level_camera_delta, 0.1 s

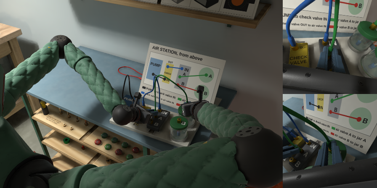R 170 796 959, -18 48 86, 98 0 21, 10. L 16 860 987, 65 48 59, 67 0 -74, 11. Base. Camera 941, -3 60 80, 100 5 0

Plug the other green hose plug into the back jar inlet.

R500504501498500500519 L501504501499500502518 B500500500
